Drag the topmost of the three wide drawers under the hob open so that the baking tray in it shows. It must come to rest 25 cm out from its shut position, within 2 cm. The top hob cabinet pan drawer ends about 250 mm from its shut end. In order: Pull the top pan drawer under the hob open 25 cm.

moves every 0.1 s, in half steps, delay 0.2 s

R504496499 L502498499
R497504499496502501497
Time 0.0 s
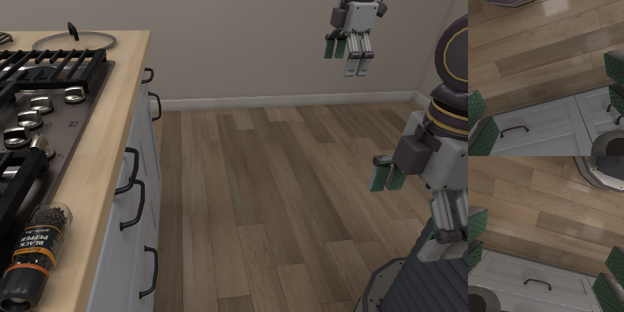C536 R569569437501600500514500401112e642506506 L561582325500600499515499401112e615536241

R489514500493506505492
R481524501488512509500
R473530502483514513494
R470534499479516512500
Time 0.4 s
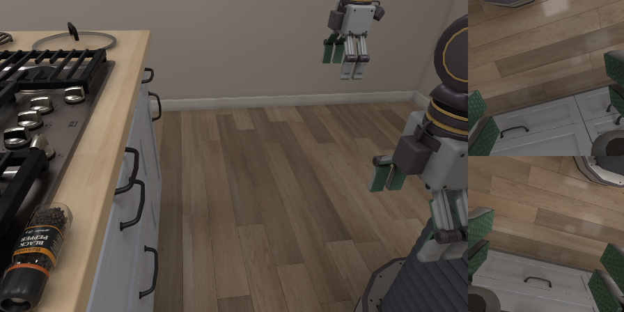C536 R566572437498600495510495401104e643510508 L561582326500600499515499401112e615536241

R469532497481516512500
R471528496483514511500 L503496497
R466530494482516513493e503620501
R456536491478518515500e502608493
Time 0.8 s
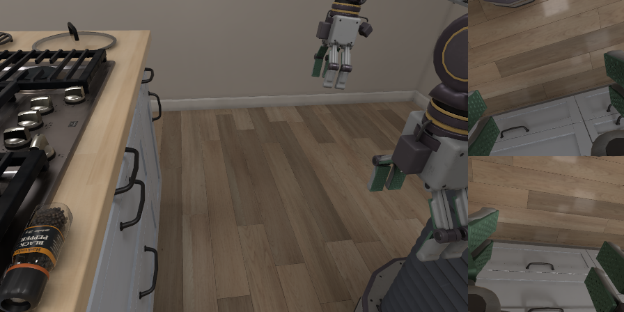C536 R559579437489598482500482402098e644530510 L561582326500600499515499401112e615536241

R449540490476522516493e509572495 L502498499
R443536485474522516500e503552492
R438534483474522516494e498548490
R432528479474522516500
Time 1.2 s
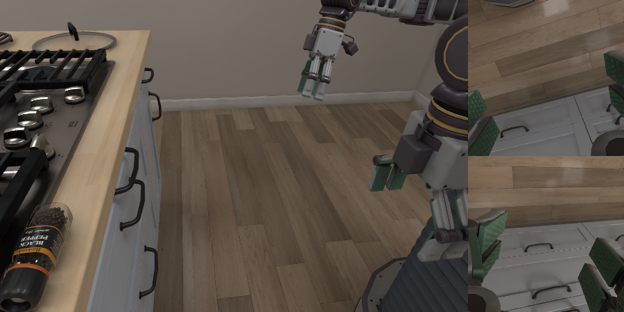C536 R548587435476592468488465407085e645548509 L561582326500600499515499401112e615536241

R429526476474524516493
R427524472472524517500
R424522469472524517494
R421520466474524516500e473582457
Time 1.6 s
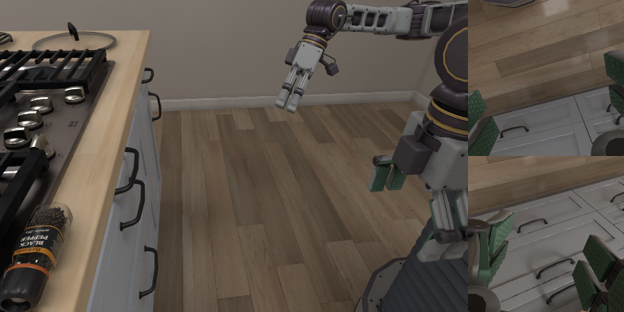C536 R533594430460581457478446419073e642560505 L561582325500600499515499401112e615536241

R415518464474524516493e467584448
R412516461473524514500e461578442
R410512460473526514494e459572437
R409510458475526514500e456566429
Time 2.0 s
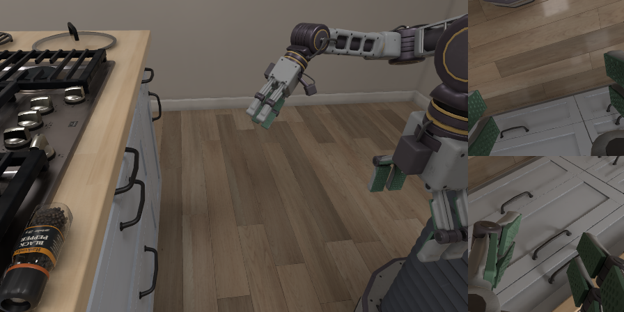C536 R515599423445568451472430435061e636576495 L561582325500600499515499401112e615536241

R406510457475526514493e453562422
R403510454473528513500
R403512454475528512500
R404510456475528512500
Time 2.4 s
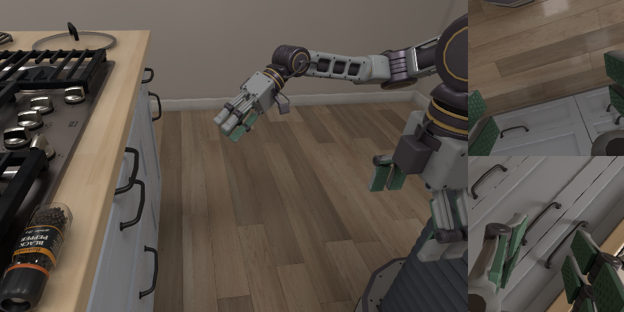C536 R492603412430552451467415458048e627589480 L561582325500600499515499401112e615536241

R404512457474528510500
R405514459476528509500e448530393
R413514463478528509497
R426512468479526508500
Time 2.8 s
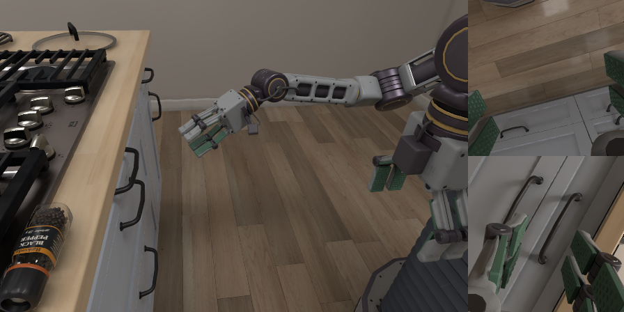C536 R474606405419540457466409477048e616596461 L561582325500600499515499401112e615536241

R443510475485520506500
R459506483489516504500
R476502492493510503500
R490498497
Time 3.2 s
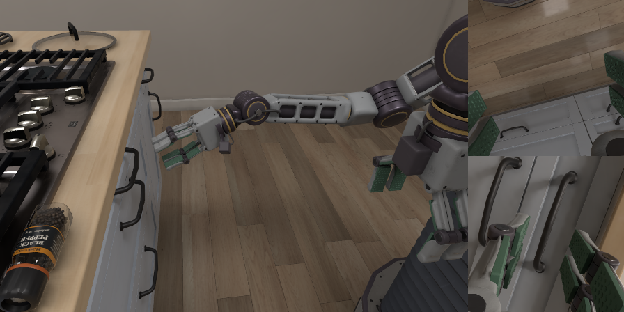C536 R461610399413533464467406493045e609597445 L561582325500600499515499401112e615536241

hold
R501494502500502500500
hold
hold
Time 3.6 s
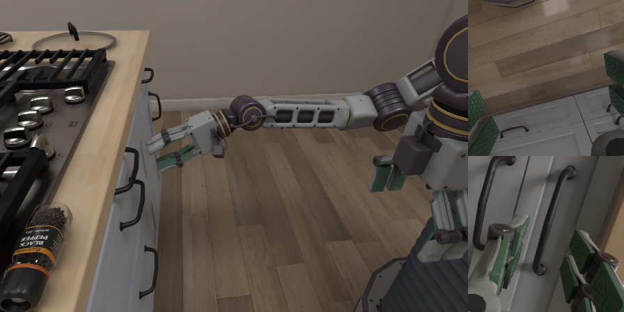C536 R460610398412532466468405495045e609597443 L561582325500600499515499401112e615536241

R503496501
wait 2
R504492500
R505492502
hold
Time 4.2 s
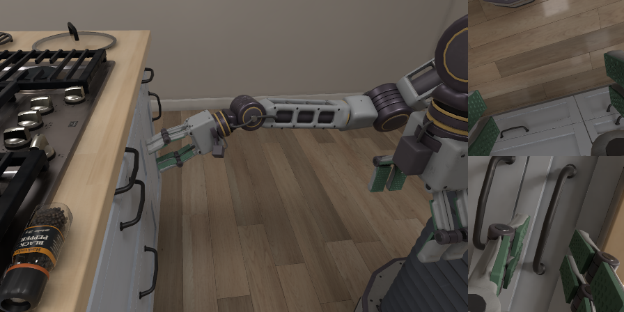C536 R460610399412532466468405495045e609597443 L561582325500600499515499401112e615536241

hold
hold
R482504487500500500496
R464512478500500500490
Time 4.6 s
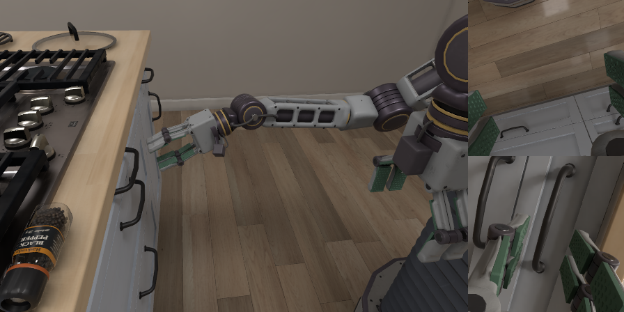C536 R460610399412532466468405495045e609598443 L561582325500600499515499401112e615536241

R450516470
R449518468500500500497
R460514473
R476508481
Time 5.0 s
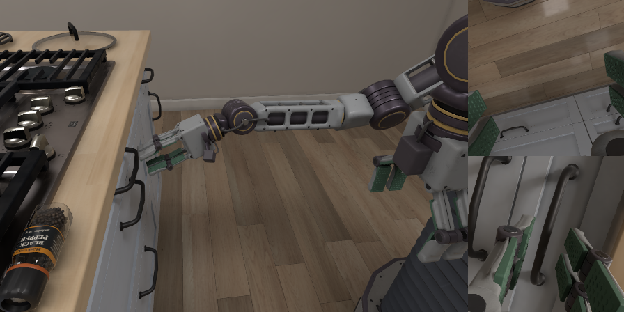C536 R452613394412532466468405496033e600590437 L561582325500600499515499401112e615536241

R491500493
R499496498
hold
R504496499500500500468
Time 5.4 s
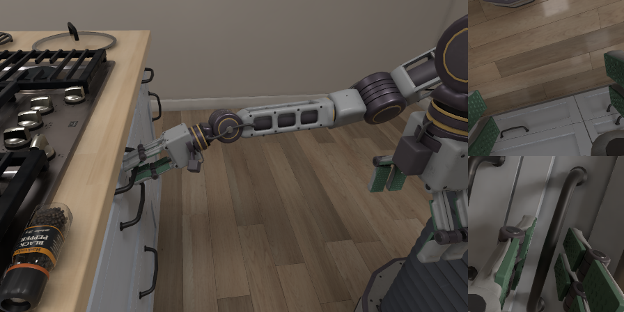C536 R447615391412532466468405495032e596586434 L561582325500600499515499401112e615536241

hold
hold
hold
hold
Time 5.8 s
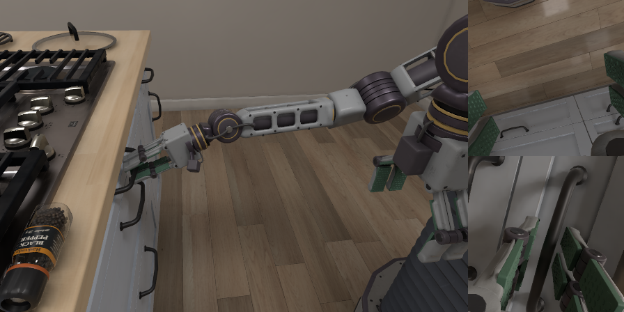C536 R446615391412532466468405496012e596586434 L561582325500600499515499401112e615536241

hold
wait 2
R511496500
R520496501
R535498502
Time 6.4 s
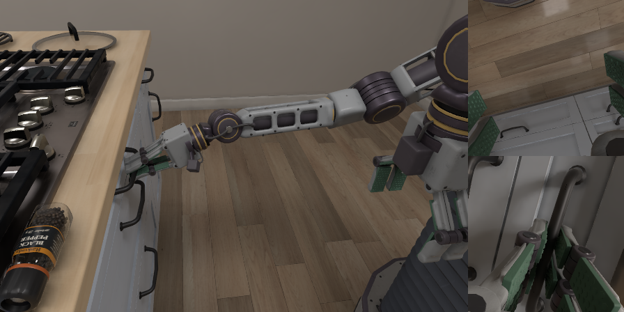C536 R447615391411531466468405496011e596586434 L561582325500600499515499401112e615536241

R551498504
R571498507
R585498508
R589498509
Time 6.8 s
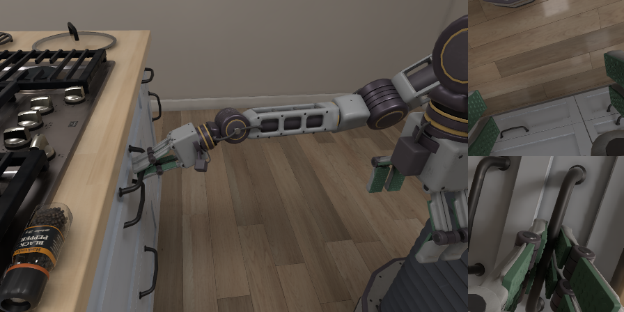C536 R455615393411532466468405496011e604595438 L561582325500600499515499401112e615536241

R589498509
R593498509
R596498510
R598498510
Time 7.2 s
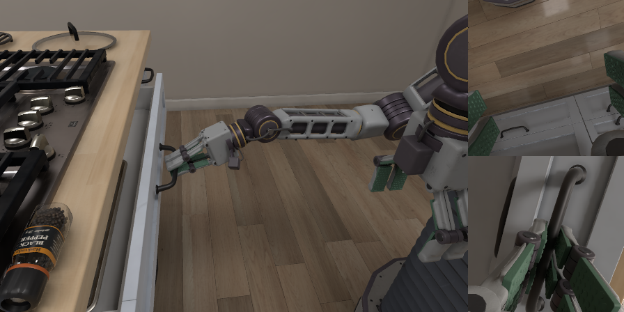C536 R474615395411532467468405496011e621606444 L561582325500600499515499401112e615536241

R597498508
R593500507
R586500508
R575500506
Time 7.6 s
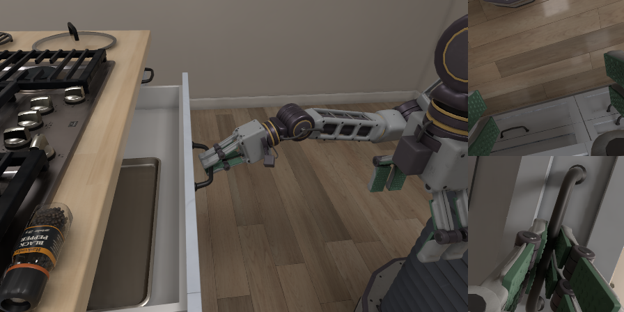C536 R494615398411532467468405496011e639612450 L561582325500600499515499401112e615536241

R561500502
R545500500
R533500498
R523500498
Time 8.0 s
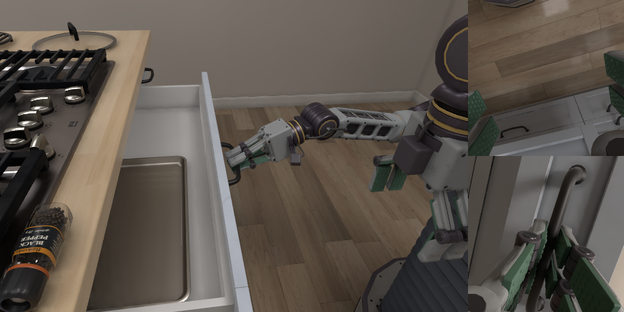C536 R507615400411531467468405496011e651614453 L561582325500600499515499401112e615536241

hold
hold
hold
R502496499500500500500
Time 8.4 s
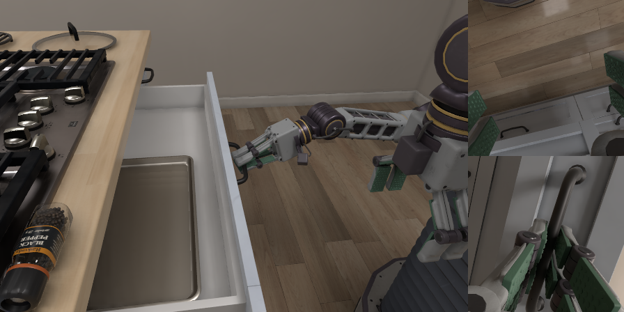C536 R509615401411531467468405496011e653614453 L561582325500600499515499401112e615536241

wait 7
R502496499500500500524
hold
hold
hold
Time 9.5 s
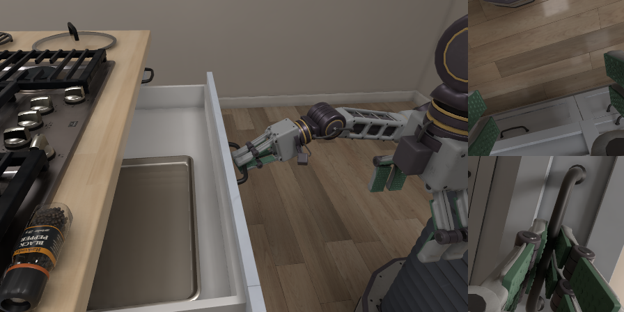C536 R509615401411531467468405496021e653614453 L561582325500600499515499401112e615536241

hold
hold
R504496500500500500523
R516494502503498501500
R532490505503496501540
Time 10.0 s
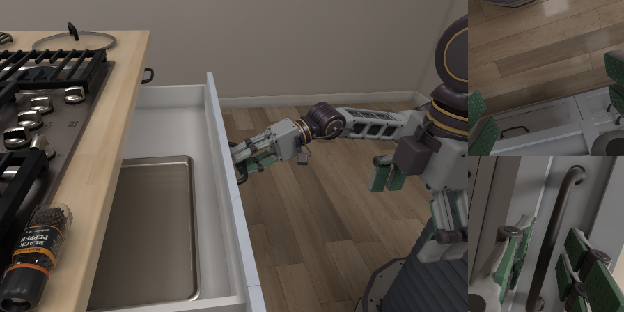C536 R509615401411531467468405496038e653614453 L561582325500600499515499401112e615536241

R550482513500498500530
R561478519500500500530
R561478519500500500500
R552480519500500500521
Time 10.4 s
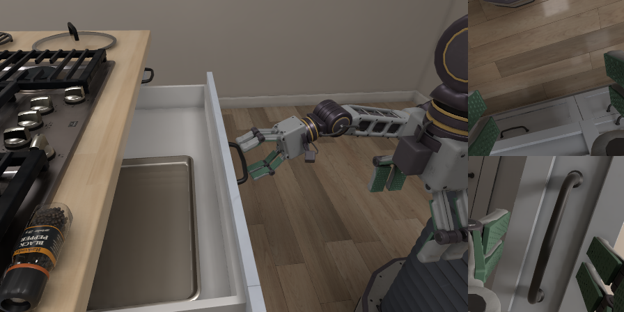C536 R518612403411532466468405495091e661613458 L561582325500600499515499401112e615536241

R539484513
R527488509
R514492503
hold
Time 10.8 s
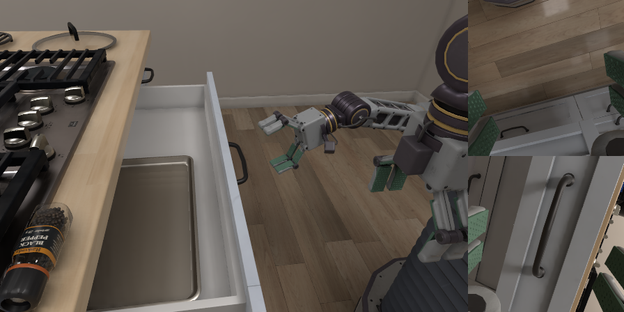C536 R526609406411532466468405495112e669611462 L561582325500600499515499401112e615536241

hold
hold
hold
hold
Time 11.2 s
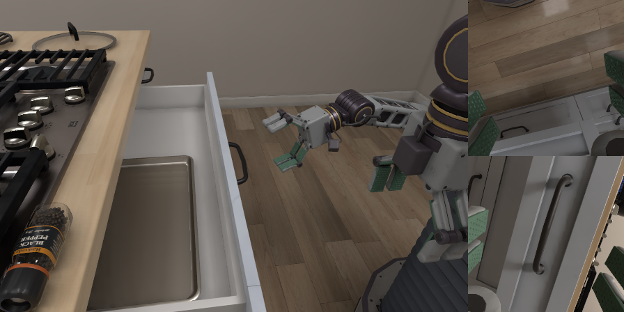C536 R527609407411532466468405495112e669611462 L561582325500600499515499401112e615536241

R502498499
hold
hold
hold
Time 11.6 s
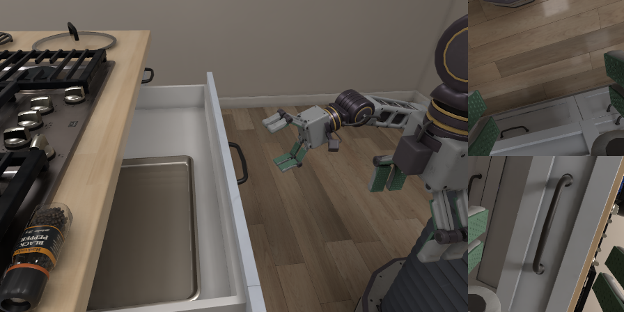C536 R527609407411532466468405495112e669611462 L561582325500600499515499401112e615536241

hold
hold
hold
hold
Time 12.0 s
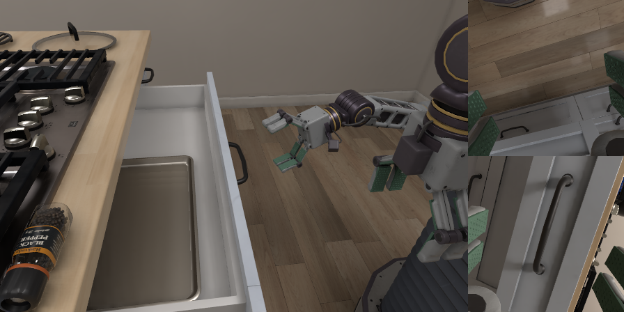C536 R527609407411532466468405495112e669611462 L561582325500600499515499401112e615536241

done
